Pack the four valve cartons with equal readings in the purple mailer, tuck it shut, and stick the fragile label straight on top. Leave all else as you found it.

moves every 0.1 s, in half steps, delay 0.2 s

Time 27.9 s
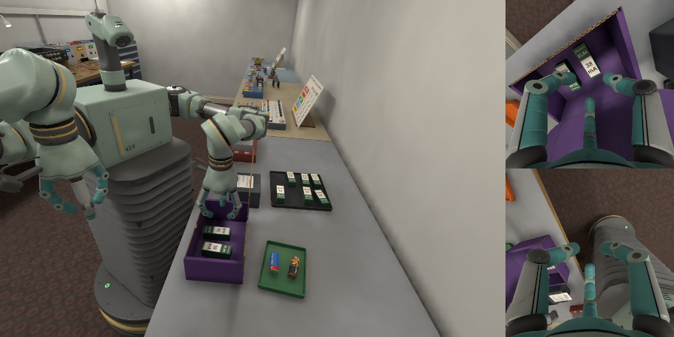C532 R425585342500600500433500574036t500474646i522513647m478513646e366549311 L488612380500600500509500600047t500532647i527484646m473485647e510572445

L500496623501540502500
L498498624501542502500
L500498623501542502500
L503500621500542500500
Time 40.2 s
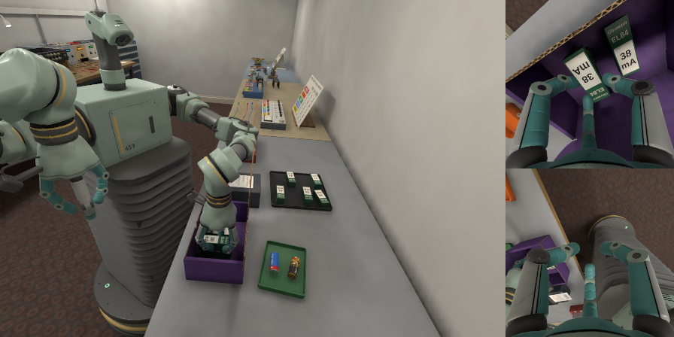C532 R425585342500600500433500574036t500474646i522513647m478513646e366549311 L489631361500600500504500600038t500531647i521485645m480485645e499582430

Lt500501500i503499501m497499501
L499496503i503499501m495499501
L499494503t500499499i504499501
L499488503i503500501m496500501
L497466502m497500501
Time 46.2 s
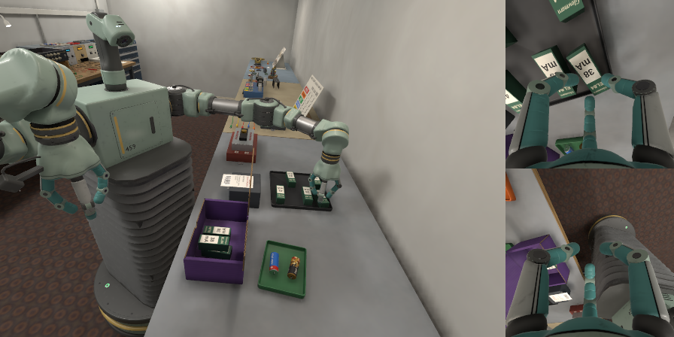C532 R425585343500600500433500574036t500474646i522513647m478513646e366549311 L576634423503600498599497514042t500530646i525486646m476486646e520574470

L497514502
L495510503
hold
Li500498501
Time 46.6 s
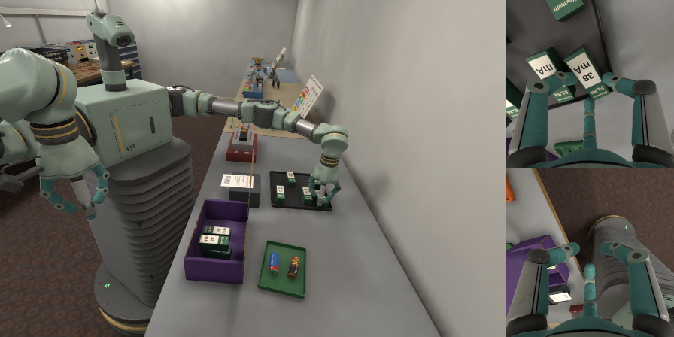C532 R425585343500600500433500574036t500474646i522513647m478513646e366549311 L576637423503600499599497514044t500531647i526486646m474485646e520575470

hold
Li501498501
Lt500499500
Lt500495500i497500501m503502501
Li496501500m504502500
Lt500500499i495502500m504503500
Lt500498499i498501499m502501499
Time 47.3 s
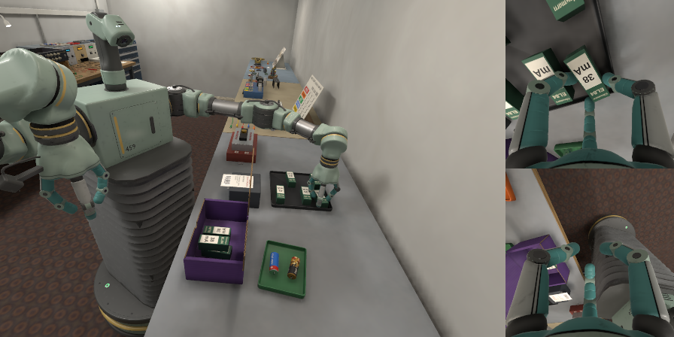C532 R425585343500600500433500574036t500474646i522513647m478513646e366549311 L576637423503600499599497514041t500529647i524486647m476485647e520576470

Lt500494498i495503498m505504498
Lt500489497i492505496m508506496
L498496501t500488497i490506496m510507496
L498486501i491507496m508507496
L497472502
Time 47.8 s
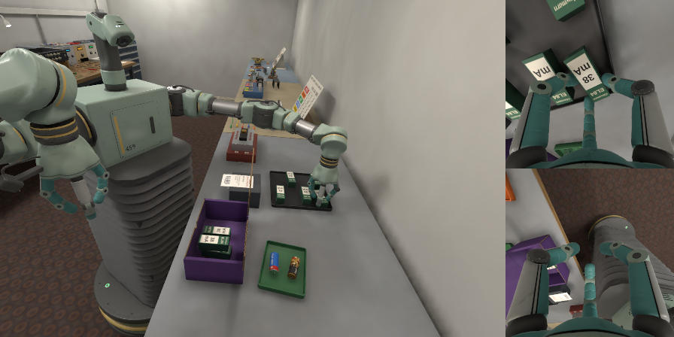C532 R425585343500600500433500574036t500474646i522513647m478513646e366549311 L576637423503600499599497514035t500528647i521487645m480486646e520576470

L498452504i493506497m507506497
L493438504500498500500
L472434507500492500500
L444444512500486500500
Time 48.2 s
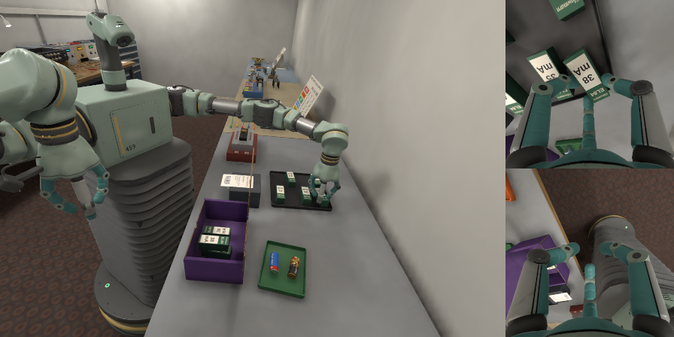C532 R425585343500600500433500574036t500474646i522513647m478513646e366549311 L576632423503600498599497514033t500528647i519487645m482486645e520571470

L420456517500480500500i495507497m504507497e511490582
L398468520500474500500e509504583
L387476520500470500500
L379480519501468502500
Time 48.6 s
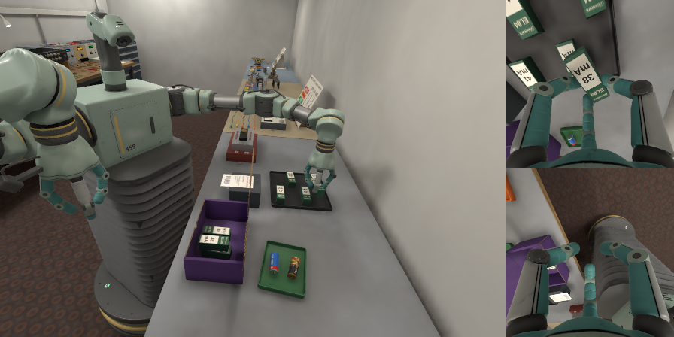C532 R425585343500600500433500574036t500474646i522513647m478513646e366549311 L565622425504600499597497524032t500528647i518487645m483486645e522568485

L377480519501466502500
L375480520499466503500
L377480519499468503500t500490496i496507498m503507498
L378480520499468503500
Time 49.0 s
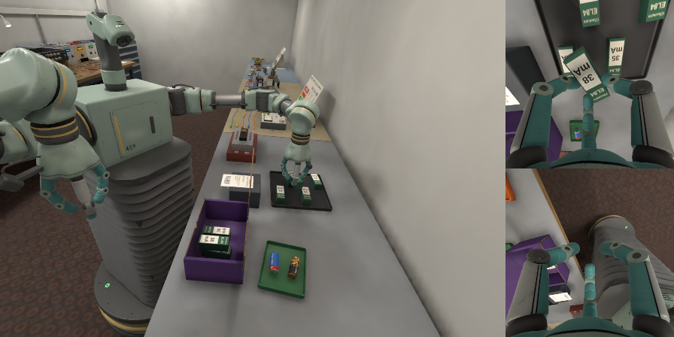C532 R425585343500600500433500574036t500474646i522513647m478513646e366549311 L543619428504600500590496543032t500528647i518487645m483487645e521569497

L378480520501468502500
L377482519501468502500i495506497m505506497
L378482518501468502500
L377480516499466503500
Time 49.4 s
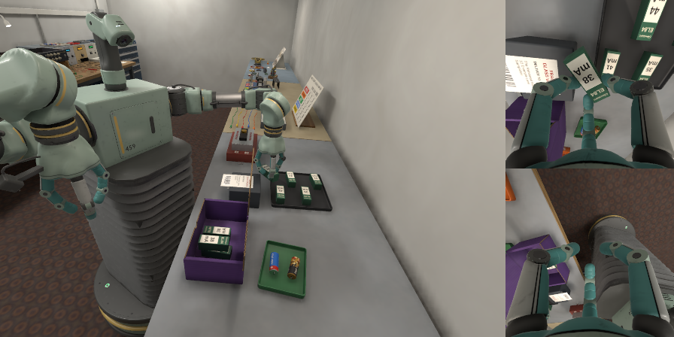C532 R425585343500600500433500574036t500474646i522513647m478513646e366549311 L521615432505600500579496561032t500528647i518487645m482487645e521570501

L380480505499464503500
L387482485499462503500
L410486453502460503500
L439490420502460503500
